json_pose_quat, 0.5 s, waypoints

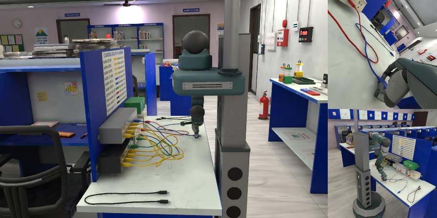R 44 -318 0, -9 -15 -98, 3 -99 15, 3, tips 18 33 107, 19 58 108, 6 45 63. Base. Camera 97 1180 546, 9 -97 -24, -100 -8 -3
{"arm": {"position": [0.044, -0.318, 0.000], "rotation": [0.077, 0.996, 0.010, -0.048], "gripper": 0.003, "thumb": [0.018, 0.033, 0.107], "index": [0.019, 0.058, 0.108], "middle": [0.006, 0.045, 0.063]}, "base": [0.000, 0.000, 0.000]}

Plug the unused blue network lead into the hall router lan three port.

{"arm": {"rotation": [0.076, 0.996, 0.010, -0.049], "gripper": 0.012, "thumb": [0.018, 0.025, 0.107], "index": [0.018, 0.067, 0.108], "middle": [0.006, 0.044, 0.064]}}
